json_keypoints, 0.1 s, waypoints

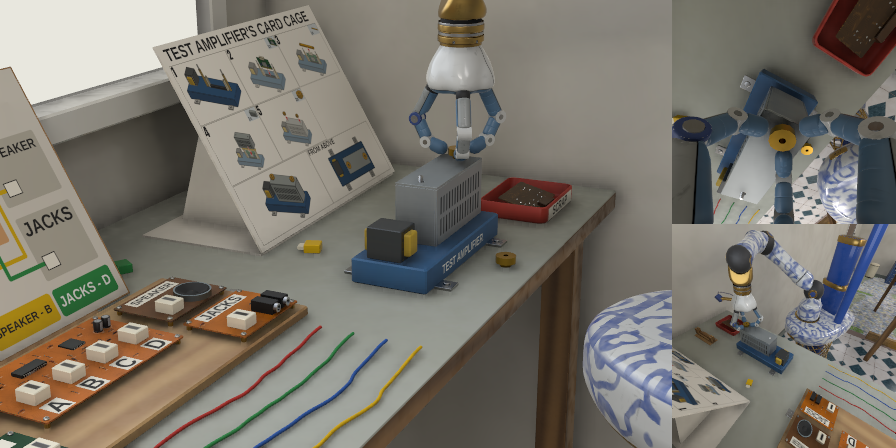R 490 13 113, 0 0 -100, -96 -29 0, 33, tips 0 -25 133, 21 12 133, -22 12 132. Camera -462 1105 503, 70 -64 -32, -68 -73 -2
{"arm": {"points": [489.2, 13.1, 232.7, 515.2, 20.7, 112.8, 464.2, 5.0, 112.6], "thumb": [0.0, -24.9, 132.6], "index": [21.2, 12.3, 132.6], "middle": [-21.5, 12.0, 132.3]}}

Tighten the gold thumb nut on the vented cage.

{"arm": {"points": [488.5, 14.4, 232.4, 514.7, 22.4, 112.5, 463.3, 5.9, 112.3], "index": [22.4, 12.4, 132.5], "middle": [-21.3, 12.8, 132.1]}}
